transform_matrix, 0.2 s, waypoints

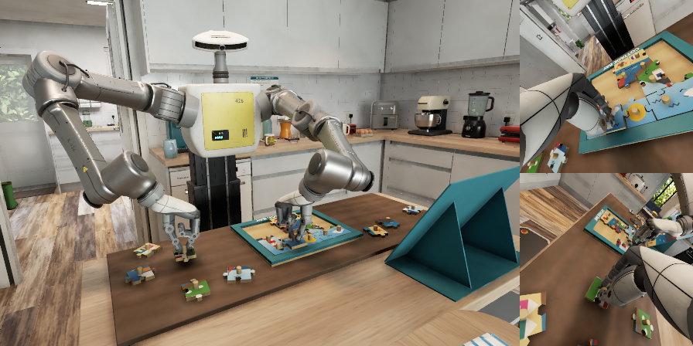R 536 -314 55, 1 -1 -100, 9 100 0, 0, tips 16 38 135, 17 61 135, 7 47 73, -10 45 65. L 630 -43 54, -3 -1 -100, 97 23 -3, 1, tips 17 -38 134, 17 -62 135, 7 -48 73, -11 -45 65. Base. Camera 1256 -472 412, -86 45 -24, 47 88 -3
right matrix: -0.996 0.086 0.005 0.536 0.086 0.996 -0.005 -0.314 -0.006 -0.005 -1.000 0.055; gripper: 0.000; thumb: 0.016 0.038 0.135; index: 0.017 0.061 0.135; middle: 0.007 0.047 0.073; ring: -0.010 0.045 0.065
left matrix: -0.234 0.972 -0.028 0.630 0.972 0.233 -0.012 -0.043 -0.005 -0.030 -1.000 0.054; gripper: 0.001; thumb: 0.017 -0.038 0.134; index: 0.017 -0.062 0.135; middle: 0.007 -0.048 0.073; ring: -0.011 -0.045 0.065
base: 0.000 0.000 0.000

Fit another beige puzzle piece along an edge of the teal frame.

right matrix: -0.996 0.086 -0.001 0.536 0.086 0.996 0.005 -0.314 0.001 0.005 -1.000 0.055; thumb: 0.018 0.044 0.133; index: 0.018 0.056 0.134; middle: 0.007 0.047 0.074; ring: -0.010 0.044 0.067
left matrix: -0.234 0.972 -0.026 0.632 0.972 0.233 -0.011 -0.042 -0.004 -0.028 -1.000 0.055; gripper: 0.000; thumb: 0.017 -0.043 0.132; index: 0.018 -0.057 0.134; ring: -0.011 -0.045 0.064
